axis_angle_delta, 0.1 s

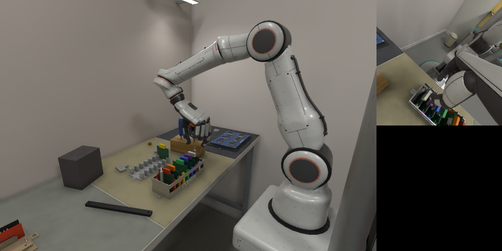R 493 -19 158, 6 -2 -100, -94 -35 -5, 28, tips 22 32 177, 22 101 178, 9 61 105, -14 57 94, -30 55 84. Base. Camera -31 611 494, 64 -71 -30, -74 -67 -1

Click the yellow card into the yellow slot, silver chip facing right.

position: 1.8 0.3 0.4; rotation: -0.14 -0.18 0.97 22.1; gripper: 2.7; thumb: 0.0 0.0 0.0; index: 0.0 0.0 0.0; middle: 0.0 0.0 0.0; ring: 0.0 0.0 0.0; little: 0.0 0.0 0.0
base: 0.0 0.0 0.0
